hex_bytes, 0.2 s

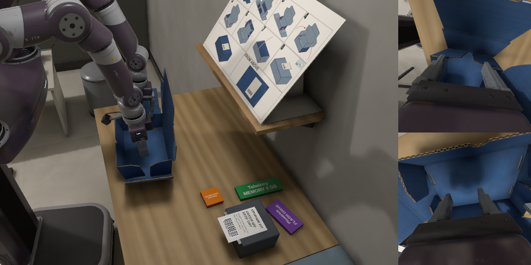R -147 781 736, 12 99 4, -23 -2 97, 60. L -184 760 879, -8 100 -2, 98 8 20, 86. Base. Camera 846, 4 69 72, 100 -5 0

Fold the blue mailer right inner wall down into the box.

7D46755D27AF7267A95D47FD8298167C88117C428D800800800
